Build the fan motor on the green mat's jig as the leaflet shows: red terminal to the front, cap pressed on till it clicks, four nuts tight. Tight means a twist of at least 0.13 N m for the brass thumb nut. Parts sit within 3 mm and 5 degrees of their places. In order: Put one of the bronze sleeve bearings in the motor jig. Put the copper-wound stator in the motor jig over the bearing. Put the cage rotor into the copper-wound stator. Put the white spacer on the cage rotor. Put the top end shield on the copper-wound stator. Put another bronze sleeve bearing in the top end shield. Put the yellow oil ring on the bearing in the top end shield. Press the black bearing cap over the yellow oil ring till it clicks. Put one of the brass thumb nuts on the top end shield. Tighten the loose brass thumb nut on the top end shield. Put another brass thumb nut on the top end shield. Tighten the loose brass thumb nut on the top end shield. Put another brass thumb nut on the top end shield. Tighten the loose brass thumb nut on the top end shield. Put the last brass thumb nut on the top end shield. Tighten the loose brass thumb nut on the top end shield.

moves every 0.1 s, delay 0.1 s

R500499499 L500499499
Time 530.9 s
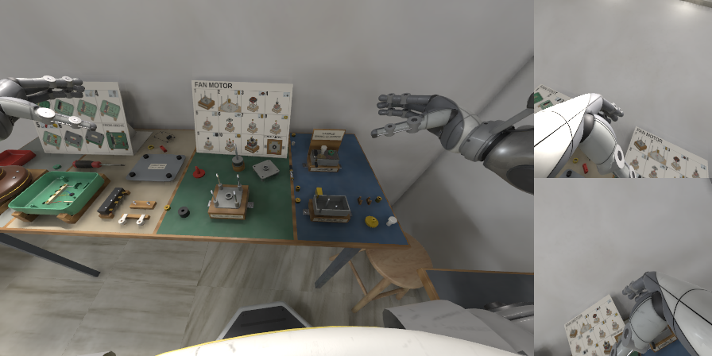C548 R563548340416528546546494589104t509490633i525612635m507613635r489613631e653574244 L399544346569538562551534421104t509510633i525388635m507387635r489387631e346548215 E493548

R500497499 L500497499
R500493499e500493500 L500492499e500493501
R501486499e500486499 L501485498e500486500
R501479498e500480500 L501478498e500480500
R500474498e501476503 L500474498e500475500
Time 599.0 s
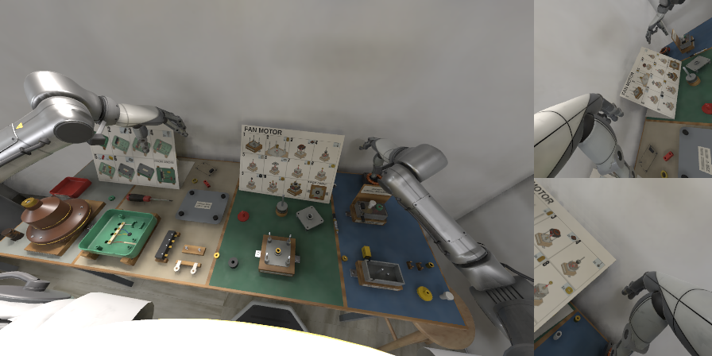C549 R603617377509594532497468595104t509490633i526611635m507612635r489543571e631608261 L421585364496596527423514438104t509510633i525388635m507387635r489387631e351565270 E507549

R549510521487504503500
R544521520486504505500
R536533516486504505500
R524544511488503505500
R513549506491503503500
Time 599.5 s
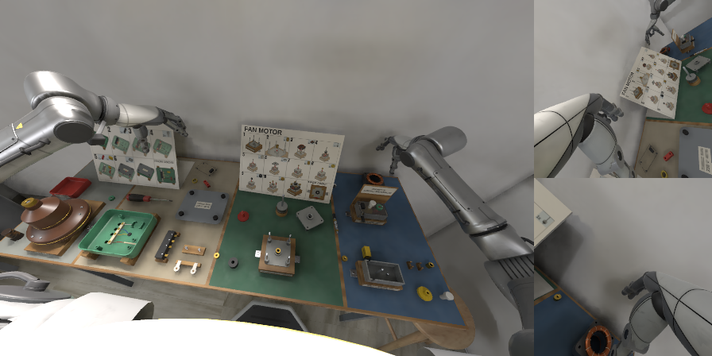C549 R625628386503599510505490599104t509490633i526611635m507612635r489543571e632600271 L421585364496596527423514438104t509510633i525388635m507387635r489387631e351565270 E507549

R505545501495503502500
R500537499
R499526498
R499515499
R499506499
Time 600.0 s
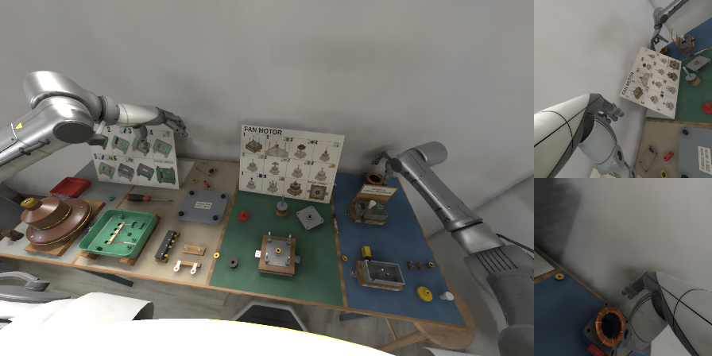C549 R627648387500600503508497600104t509490633i526611635m507612635r489543571e628605272 L421585364496596527423514438104t509510633i525388635m507387635r489387631e351565270 E507549

R499502499
hold
hold
hold
R501504500500504500500
R502510500500508500500
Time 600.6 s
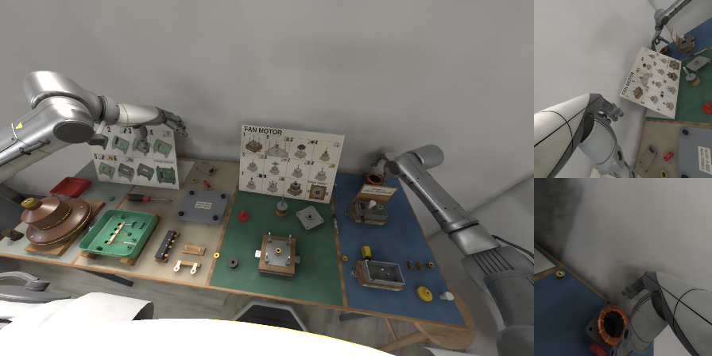C549 R627649387500600503508497600104t509490633i526611635m507612635r489543571e627606273 L421585364496596527423514438104t509510633i525388635m507387635r489387631e351565270 E507549

R503518500500508500500
R503523500500506499500
R502523500
R501519499
R500513499501501500500
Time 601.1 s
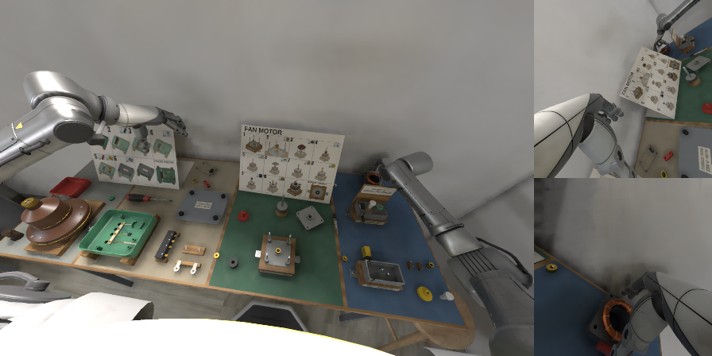C549 R629659388501600503519497598104t509490633i526611635m507612635r489543571e622610273 L421585364496596527423514438104t509510633i525388635m507387635r489387631e351565270 E507549

R500508499
hold
R500500499
hold
hold
hold
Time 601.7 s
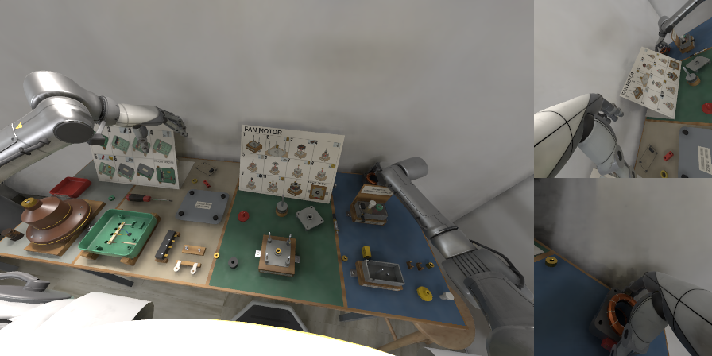C549 R628662388501600503519496598104t509490633i526611635m507612635r489543571e621611273 L421585364496596527423514438104t509510633i525388635m507387635r489387631e351565270 E507549

hold
hold
hold
R500498499
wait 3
Rt501505501i500498500m500497500
Rt501507501i500497500m500495500
Ri500498500m500495500
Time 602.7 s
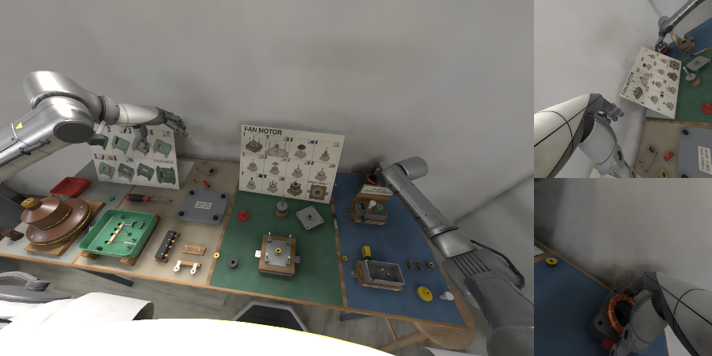C549 R628662388501600504519496598098t509494634i525607636m507609635r489543571e621611273 L421585364496596527423514438104t509510633i525388635m507387635r489387631e351565270 E507549

Rt500499500i500505499m500495500
R500500499m500495500
Rm500495500
Rm500495500
Rt500506501i501500500m500497500
Rt500520503i500493502m500491500r500500497
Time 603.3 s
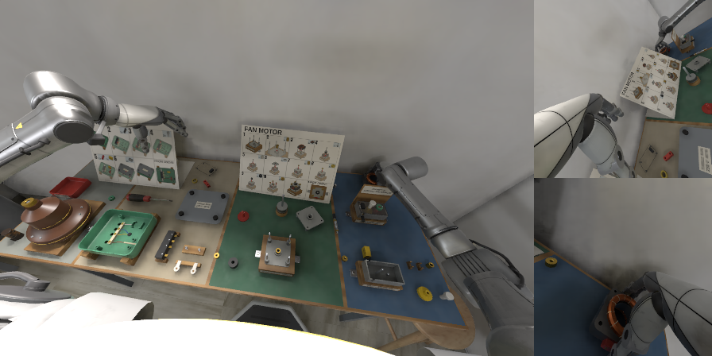C549 R628662388501600503519496598096t509494634i526610636m507603635r489543571e621611273 L421585364496596527423514438104t509510633i525388635m507387635r489387631e351565270 E507549

Rt501534502i499486503m500484499
Rt501538501i499485503m500481499r500500497
Rt501537500m500480498r500500497
Rt500536500r500500497
Rt500536500r500500497
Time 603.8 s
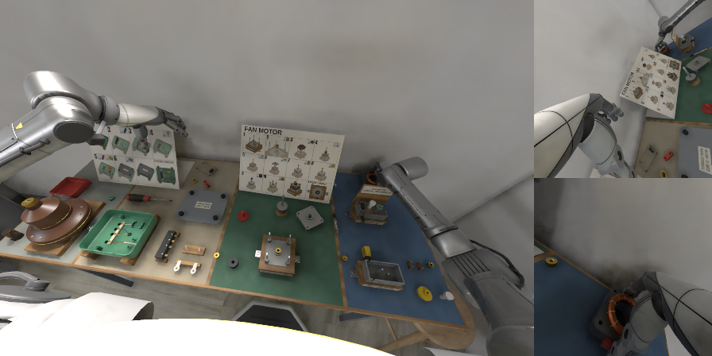C549 R628662388501600504519496598090t510497635i526605637m507602635r489543566e621611273 L421585364496596527423514438104t509510633i525388635m507387635r489387631e351565270 E507549

Rt500536500r500501497
R500493499t500536500m499480498r500501497
R500484499t500536500r500501497
R500469500t500536500
R500455500t500536500r500501498
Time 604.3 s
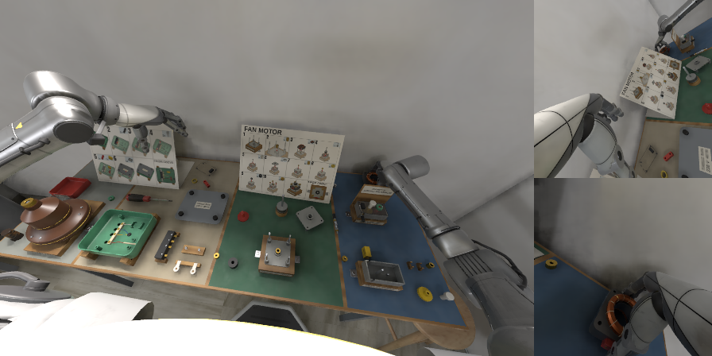C549 R628657388501600503520497598090t510498635i526605637m507602635r489545562e622610272 L421585364496596527423514438104t509510633i525388635m507387635r489387631e350565269 E507549

R500443498501499499500t500536500
R500439498503499498500t500536500r500502499e516480501
R498439497506499497500t500536500e515483498
R494441496509499496500t500536500e512489495
R486444492512499496500t499536500e509496490
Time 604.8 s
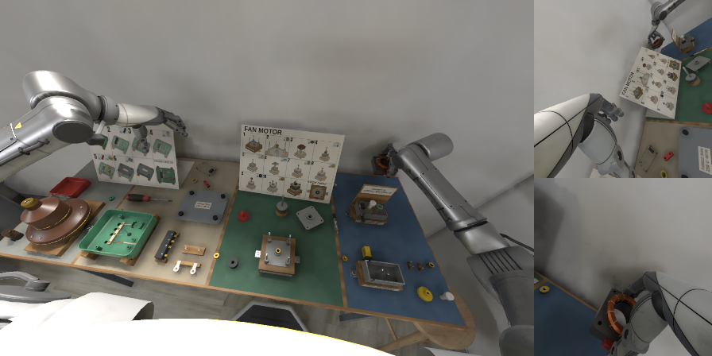C549 R627629387505599512518488598090t510498635i526605637m507602635r489547560e630602271 L421585364496596527423514438104t509510633i525388635m507387635r489387631e350564269 E507549

R476449487513499496500t499536500e505503487
R465460481513499496500t499536500e499511486
R456471478514499496500t499536500e492520485
R450484477510499498500t499536500e487523489
R448493477505499501500t499536500e484520496
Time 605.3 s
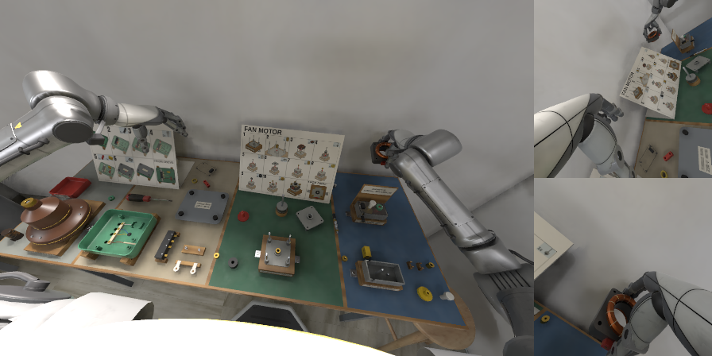C549 R609612380511593534515465592090t510497635i526605637m507602635r489547560e629609263 L421585364496596527422514438104t509510633i525388635m507387635r489387631e351565270 E507549

R448497477501499503500t499536500i499488502e483517501
R448498477500498503500t499536500e482516504
R448498477500498503500t499537500e481516506
R448498477499498503500t499538500i499489502m500482498e479515508
R448497477498498504500t499538500e477514512
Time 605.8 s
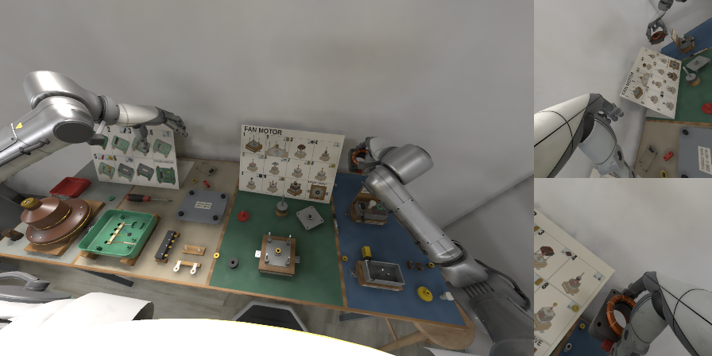C549 R583612368506593535515464592090t510496634i526604637m507601636r489547560e619619264 L421585364496596527423514438104t509510633i525388635m507387635r489387631e351565270 E507549

R447497477496499504500t499538500e476511517
R448497478492499503500t499538500
R448496479488498503500t499538500
R448496480486498503500t499538500
R447497480486499501500t499538500
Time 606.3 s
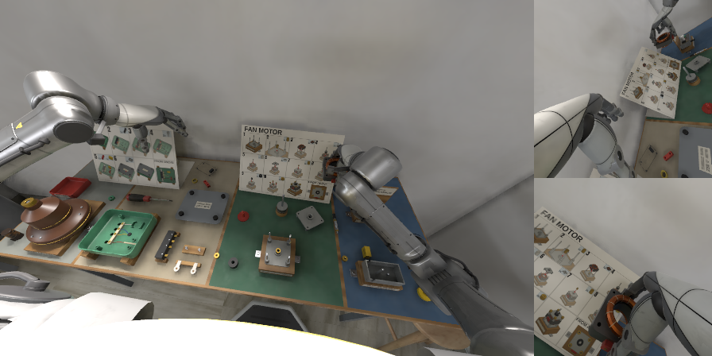C549 R556612357500598522515479597090t510496634i526604637m507601636r489547560e605623276 L421585364496596527423514438104t509510633i525388635m507387635r489387631e351565270 E507549

R447496479487499500500t499538500
R445495479489498500500t499538500e473485538
R452499480491498499500t499538500e500468539
R466506484494499499500t499538500e508471529
R481511489t499538500e505485514
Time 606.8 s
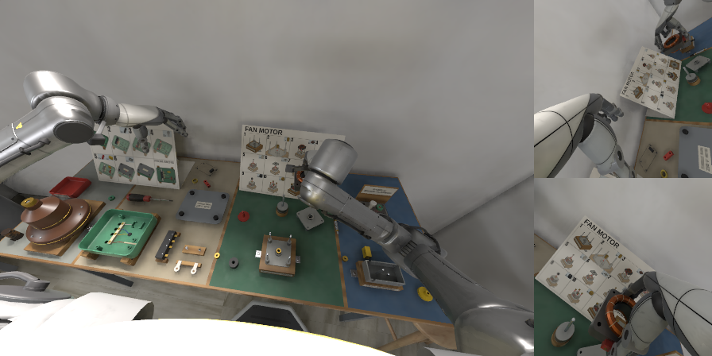C549 R532614347501600505513495599090t510496634i526604637m507601636r489547560e596614292 L422586364496596527423514438104t509510633i525388635m507387635r489387631e351565270 E507549

R491511494498500500500t499538500e504493505
R497506497t499538500e505495502
R499501499t499538500i499490502e503497502
R500498499t499538500
Rt498538500
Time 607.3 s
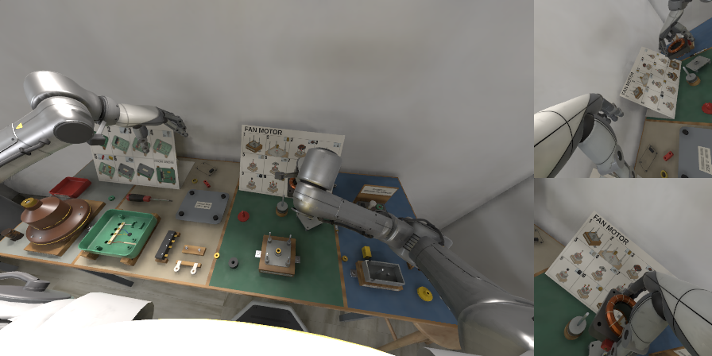C549 R529618346501600503513496599090t510497635i526604637m507601636r489547560e598612293 L422585364496596527423514438104t509510633i525388635m507387635r489387631e351565270 E507549

Rt498537500
Rt498537500 B497501500
Rt498537500 B487504499
Rt498537500 B473508499
Rt498537500 B459512498
Rt498537500 B449515498
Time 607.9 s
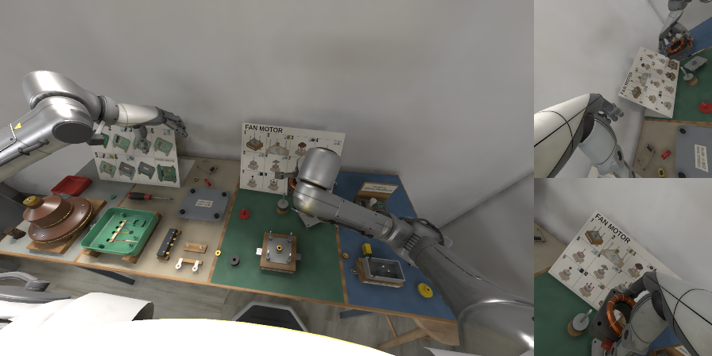C549 R528618345500600503513497599090t510497635i526605637m507601636r489547560e595612289 L421586363495596527423513438104t509510633i525388635m507387635r489387631e349564264 E507549

Rt498537500 B443517498
Rt498537500 B442518498
Rt498537500 B445517497
Rt498537500 B452515497
Rt498537500 B463511499
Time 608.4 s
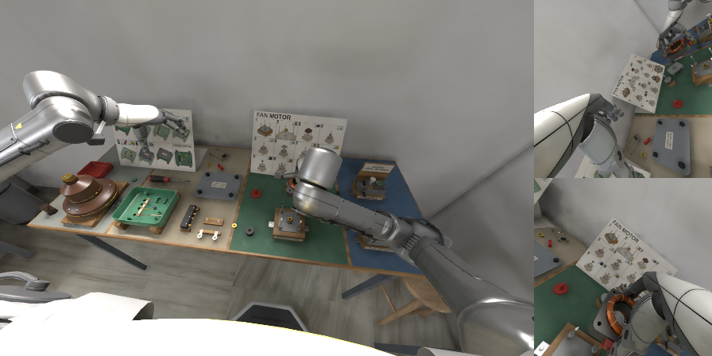C549 R529618347501600503513496599090t510497635i526604637m507601636r489547560e597613292 L422585364496596527423514438104t509510633i525388635m507387635r489387631e351565269 E507549

Rt498537500 B477507500
Rt498537500
Rt498537500
Rt498537500
Rt498537500
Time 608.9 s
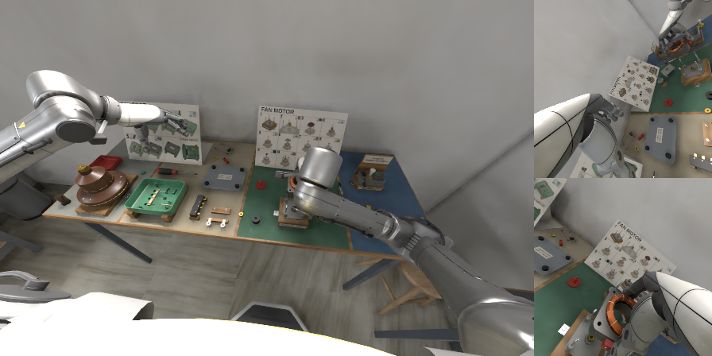C549 R529618347501600503513497599090t510497635i526604637m507601636r489547560e598612293 L422586364496596527423514438104t509510633i525388635m507387635r489387631e351565270 E507549

Rt498537500
Rt498537500
Rt498537500
Rt498537500
Rt498537500
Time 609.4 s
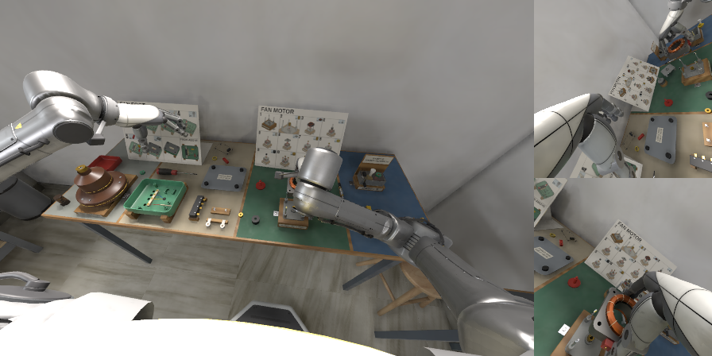C549 R529618346501600503513496599090t510497635i526604637m507601636r489547560e598613294 L422585364496596527423514438104t509510633i525388635m507387635r489387631e351565270 E507549

Rt498537500
Rt498537500
R500502497t498537500m500481498
R500512496t498537500
R500521496t497537500
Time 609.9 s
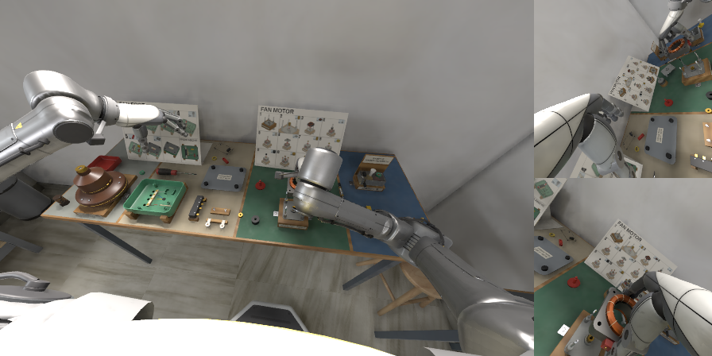C549 R529619346501600503513496599090t510497635i526604637m507601636r489547560e598614292 L422585364496596527423514438104t509510633i525388635m507387635r489387631e351565270 E507549

R500524495t497537500
R500520496t497537500
R500512497t497537500
R500504498t497537500
Rt497537500
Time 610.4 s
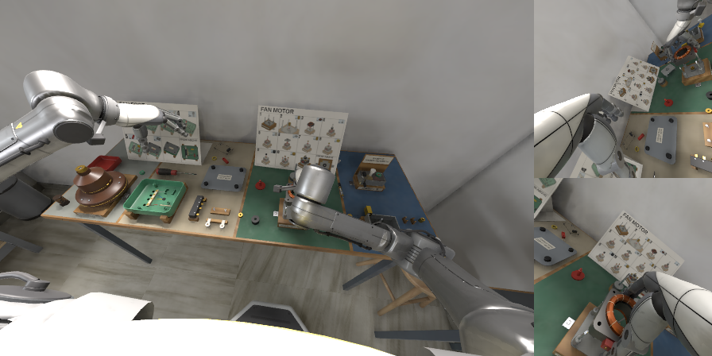C549 R528630345501600503513497599090t510497635i526604637m507601636r489547560e599618287 L422585364496596527423514438104t509510633i525388635m507387635r489387631e351565270 E507549

Rt497537500
Rt497537500
R501497498t497537500
Rt497537500
Rt497537500
Rt497537500
Rt497537500
Rt497537500
Rt497537500
Rt497537500
R500500499501500500500t497537500
R500504498502501501500t497537500
R500505498t497537500
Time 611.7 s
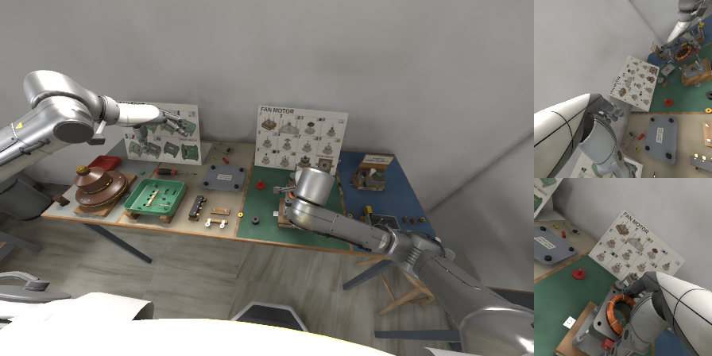C549 R528631345501600504513496599090t510497635i526604637m507601636r489547560e599619286 L422585364496596527423514438104t509510633i525388635m507387635r489387631e351565270 E507549

R500503498t497537500i500490502
R500501499t497537500m499481498
R501501499t497537500
R501501499t498537500e502499500
R501502498t498537500e502499500
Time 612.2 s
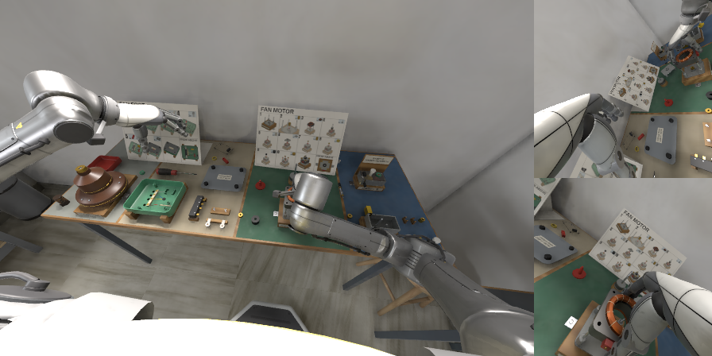C549 R528635345500600505514495599090t510497635i527605637m507602636r489547560e600620284 L422585364496596527423514438104t509510633i525388635m507387635r489387631e351565270 E507549

Rt498537500e501499500
Rt498537500
R501497499t498537500i499490502
Rt498537500
Rt498537500
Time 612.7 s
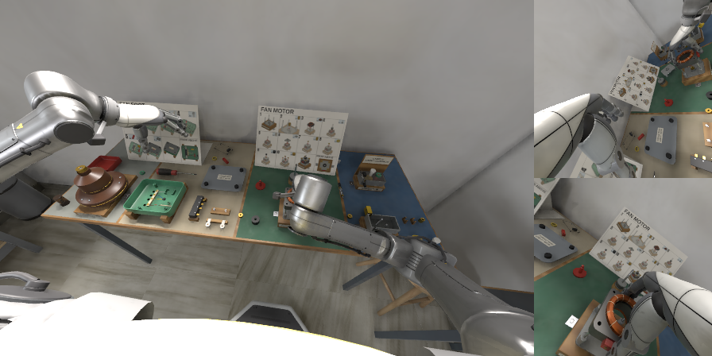C549 R528636345500600505514495599090t510497635i527605637m507602636r489547560e600620284 L422586364496596527423514438104t509510633i525388635m507387635r489387631e351565270 E507549

Rt498537500
Rt498537500
Rt498537500
Rt498537500
R502496498t498537500
Rt498537500
Rt498537500
Rt498537500
Rt498537500
R502498498t498537500
R502503498t498537500
R501510498t498537500m499480498
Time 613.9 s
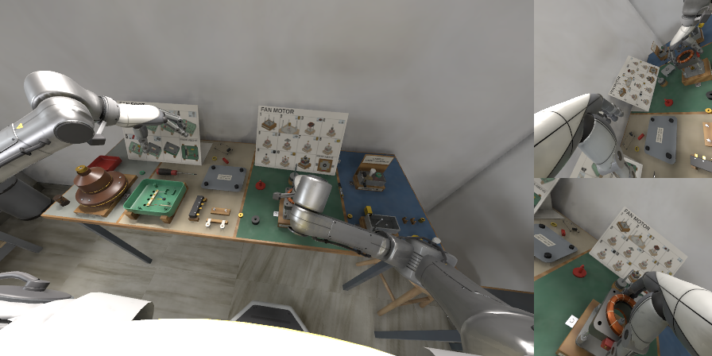C549 R528637345500600505514495599090t510497635i526605637m507602636r489547560e600620283 L422586364496596527423514438104t509510633i525388635m507387635r489387631e351565270 E507549

R501516499t498537500
R501518499t498537500e503504494
R502515499t498537500e503503495
R502511498t498537500e502502496
R502507498t498537500e501501497
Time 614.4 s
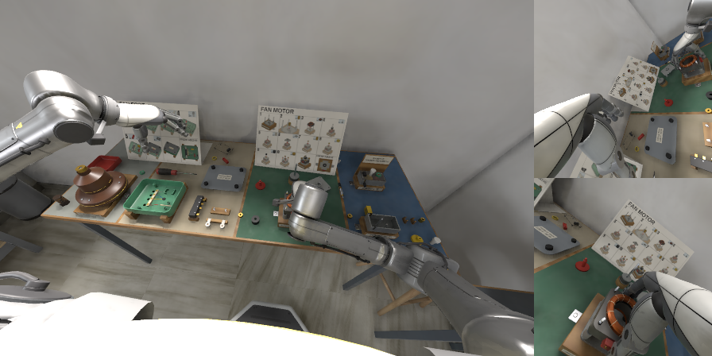C549 R528646345500600505514495599090t510497635i526605637m507602636r489547560e601622280 L422585364496596527423514438104t509510633i525388635m507387635r489387631e351565270 E507549

R502503499t498537500e500500499
R501500499t498536500
Rt498537500
Rt498537500
Rt498537500
Rt498537500
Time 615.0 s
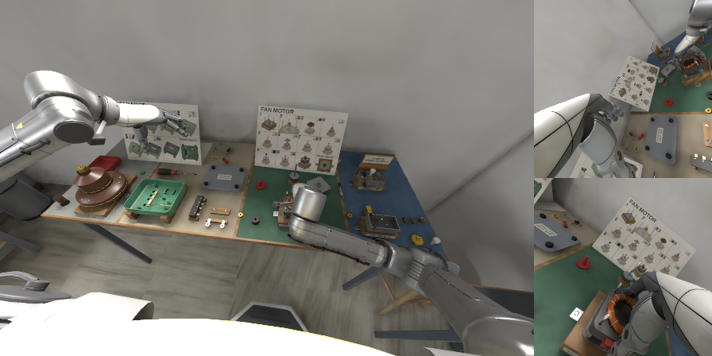C549 R528647345500600505514495599090t510497635i526605637m507602636r489547560e601623279 L422585364496596527423514438104t509510633i525388635m507387635r489387631e351565270 E507549

Rt498537500
R501499499t498524501i499493501m500487499
Rt499505501i500499500m500497500
Rt500499500i500499500m500501500
R501499498i500499500
Rm500501500
Rt500501500m500501500
Rt500501501
Rt500502501
hold
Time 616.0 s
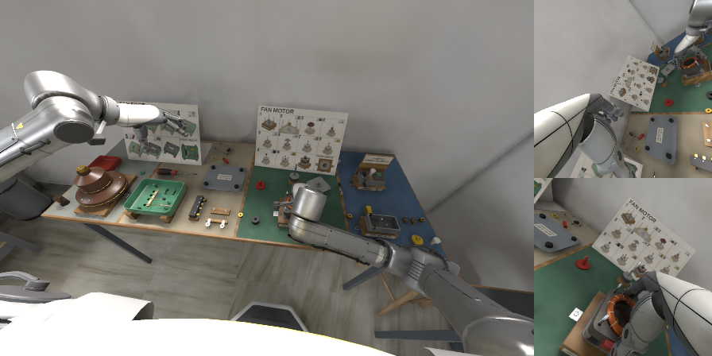C549 R528647345500600505514495599096t509493634i526605637m507604636r489547560e601623279 L422586364496596527423514438104t509510633i525388635m507387635r489387631e351565270 E507549

R501500498
Rt501504501
R501498498
R501492498t501504501
R501484498
R501474498t501504501
R501468499t500502501e497490516
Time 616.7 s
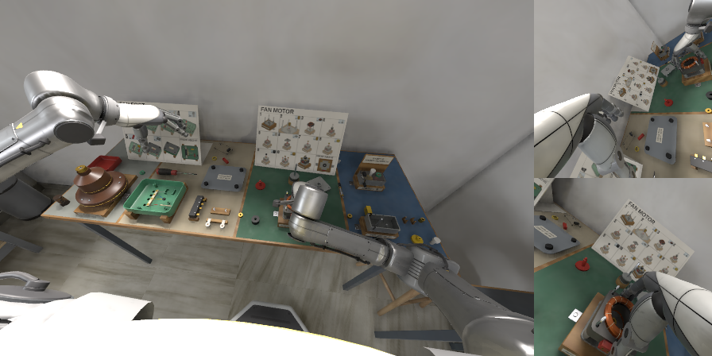C549 R528643345500600505514495599090t510497635i526601638m507604636r489547560e601622281 L422585364496596527423514438104t509510633i525388635m507387635r489387631e351565270 E507549

R500469499t500498500i500507499m500503500r500498504e496489517
R500476499t499495499i500510498m500506500r500497507e496492513
R501486499i500509498r500497507
Rt500497499i500504499m499503499r500499506
R501499499t500498499r500500504
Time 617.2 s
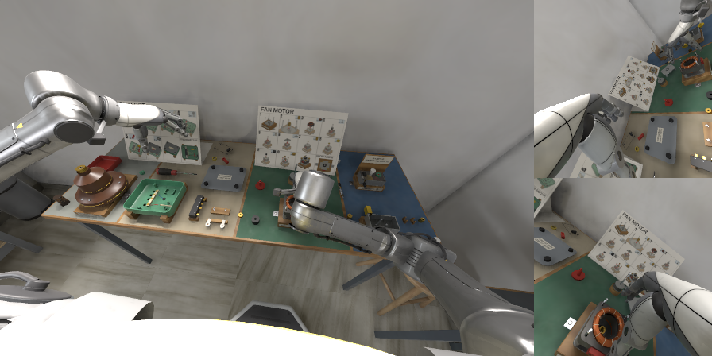C549 R528631345500600505514495599100t509493634i526610636m507610636r489543567e600618286 L422585364496596527423514438104t509510633i525388635m507387635r489387631e351565270 E507549

hold
Rt500499500
Rr500500501
hold
Ri498500500m500490500
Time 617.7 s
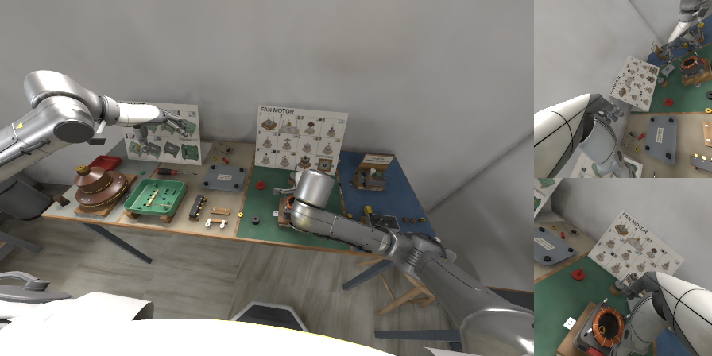C549 R528631345500600505514495599103t509492634i526611635m506610635r489544571e600618286 L422585364496596527423514438104t509510633i525388635m507387635r489387631e351565270 E507549

Rt500499500i495501500m499467491
Ri493501499m499446468
Rt500498500i493501499m500452454
Rm501475463
hold
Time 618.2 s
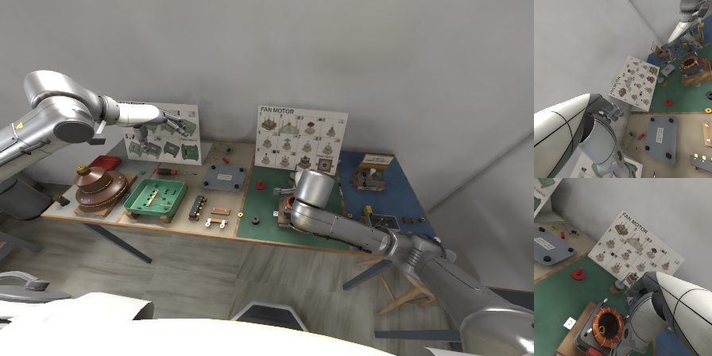C549 R528631345500600505514495599073t509491633i518609635m506550595r489544571e600618286 L422585364496596527423514438104t509510633i525388635m507387635r489387631e351565270 E507549

Rm501498492
Rm500500494
R501497500t501506501i500498500
R501489503501497500500t502509501i500495500
R502484510503494500500t502511501i500493500
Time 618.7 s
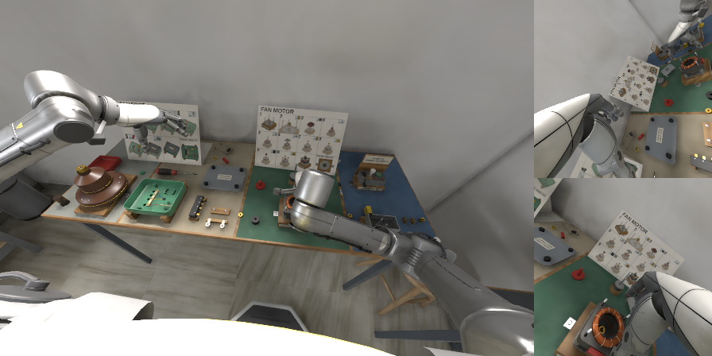C549 R528631345500600505513495599067t509493633i517606636m506547581r489544571e600617287 L422585364496596527423514438104t509510633i525388635m507387635r489387631e351565270 E507549

R505487522506491501500t502510500i500494499
R507494533508488502500t502510500
R508497542509486501500t502510500i500495499e521482503
R508498547508486500500t502511500i500493499e518479507
R509499550504485499500t502511500i500490500e513477513
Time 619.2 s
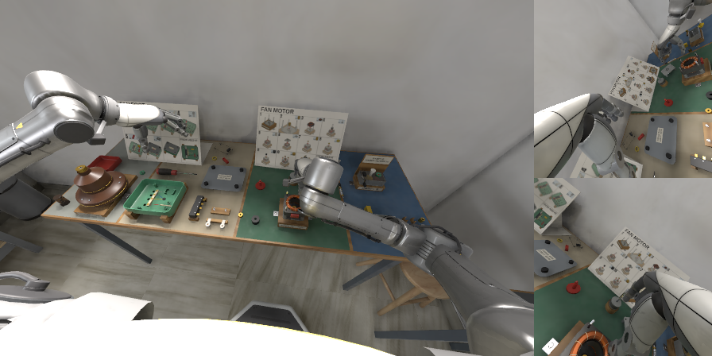C549 R530626362498599516494484599045t512510634i517596635m506547581r489544571e608609290 L422585364496596527423514438104t509510633i525388635m507387635r489387631e351565270 E507549

R508499551500485498500t502510500i500490500e507474519
R508499549495486498500t501509500i499490500e501468526
R507499545492487498500t501507500i499490500
R506500538492489499500t501506500i500489500
R505503528494491499500t501506500i500489500
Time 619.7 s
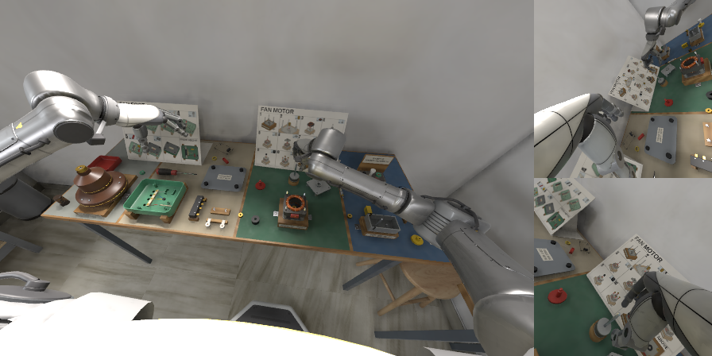C549 R534627386499600508469492595022t514525634i516580635m506547580r489544571e608594302 L422585364496596527423514438104t509510633i525388635m507387635r489387631e351565270 E507549

R504506515497494500500t499499500i500497500
R502507505500496500500t501510498i502489497m500500498r500500498
Rt500500501i500498500m501500500r500499500
Rt500502501i499498501m500500501r500500501
Rt500504499i500497499m500500501r500500501
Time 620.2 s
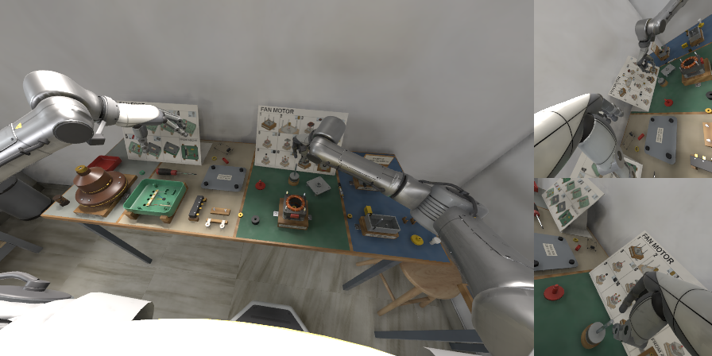C549 R534630392499600504461496592011t515530634i517569635m507547580r489543571e607592304 L422585364496596527423514438104t509510633i525388635m507387635r489387631e351565270 E507549

R501500499t500501500i499500500
Ri500502500
Rt500498501i500502501
hold
hold
R500507500499500501500i499500500
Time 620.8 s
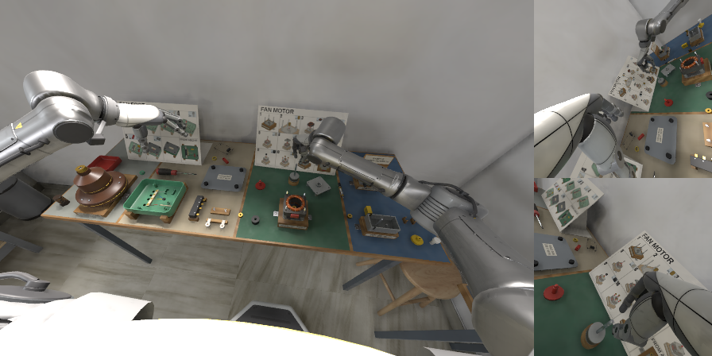C549 R535630392499600504461496592011t515531634i517569635m507547580r489543571e607592304 L422585364496596527423514438104t509510633i525388635m507387635r489387631e351565270 E507549

R500515501
R500520500
R501520500
R501516499
R501510499
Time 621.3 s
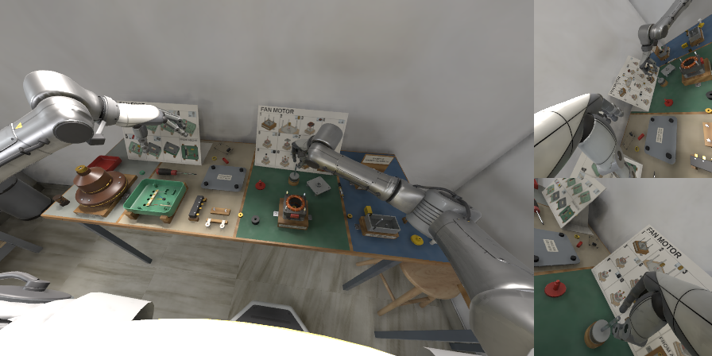C549 R534638393498600502461497592011t515531635i516569635m507547580r489543571e605596302 L422585364496596527423514438104t509510633i525388635m507387635r489387631e351565270 E507549

hold
R501500498
R501499498
hold
hold
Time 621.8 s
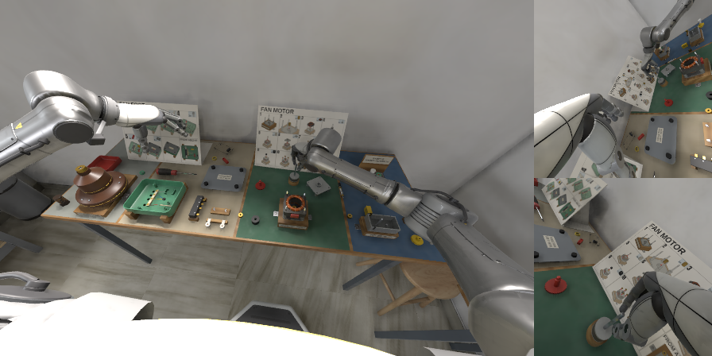C549 R534640393498600503461497592011t515531635i516569635m507547580r489543571e605597302 L422585364496596527423514438104t509510633i525388635m507387635r489387631e351565270 E507549

Rt501504500i501497500
Rt501506500i501495500
Rt501506500
Rt501505500i500495500
Rt501505500i500496500
Rt501505500i500495500
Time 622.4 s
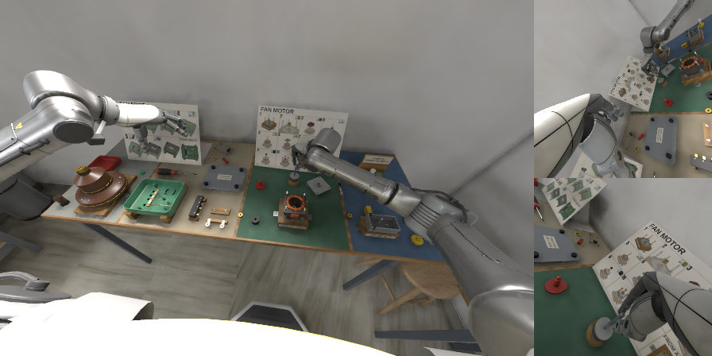C549 R534640393498600503461497592000t517539635i517563636m507547580r489543571e605597302 L422585364496596527423514438104t509510633i525388635m507387635r489387631e351565270 E507549

Rt501505500i501495500
Rt500503499i500497499
Rt501509496i502491496m500500498r500500498
Rt501515494i502486494m500500496r500500497
Rt501515494i502485494r500500497
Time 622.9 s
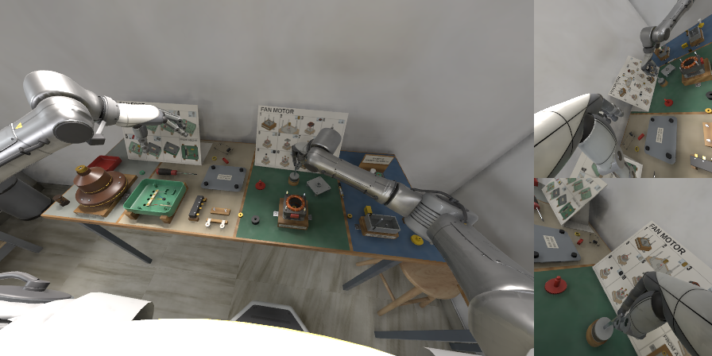C549 R534640393498600503461497592000t517541634i517561635m507547578r489543570e605597302 L422585364496596527423514438104t509510633i525388635m507387635r489387631e351565270 E507549

Rt501515495m500500497r500500497
Rt501515495m500500497r500500497
Rt501514495m500500497r500500497
Rt501514495m500500497r500501497
R501493499t501515495m500500497r500501497
